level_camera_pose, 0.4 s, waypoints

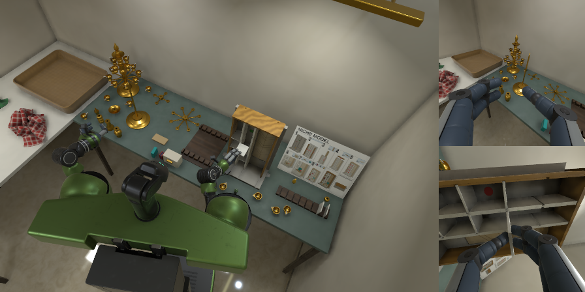R 173 1209 778, 68 -10 73, -7 -100 -7, 0, tips 0 -11 144, 12 5 146, -12 6 145. L -513 1054 797, -12 35 93, 99 0 13, 34, tips 0 26 145, 12 -25 147, -12 -25 146. Base. Camera 2276, 5 83 56, 100 -6 0
R543802444568490573493400493000t500500500i500500500m500500500 L372764449488535593599500513034t500500500i500500500m500500500 B500500500

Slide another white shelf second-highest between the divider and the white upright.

R545802446569493572496400494000t500519490i500482490m500486493 L372764449488535593599501513034
